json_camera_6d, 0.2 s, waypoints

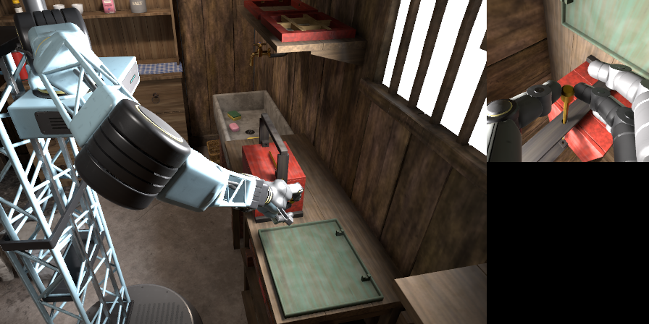R 154 128 1124, 54 19 82, -69 67 29, 13, tips 0 -19 176, 30 32 178, 0 17 178, -30 46 178. Base. Camera 937, -1 -83 -56
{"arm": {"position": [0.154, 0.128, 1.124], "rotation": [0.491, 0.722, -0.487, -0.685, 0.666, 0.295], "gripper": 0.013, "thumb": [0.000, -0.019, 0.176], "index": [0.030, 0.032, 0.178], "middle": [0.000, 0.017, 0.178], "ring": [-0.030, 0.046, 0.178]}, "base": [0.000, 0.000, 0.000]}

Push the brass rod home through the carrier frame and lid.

{"arm": {"position": [0.146, 0.106, 1.157], "rotation": [0.491, 0.723, -0.487, -0.686, 0.665, 0.296], "gripper": 0.000, "thumb": [0.000, -0.014, 0.174], "index": [0.030, 0.032, 0.178], "middle": [0.000, 0.007, 0.175], "ring": [-0.030, 0.047, 0.178]}, "base": [0.000, 0.000, 0.001]}
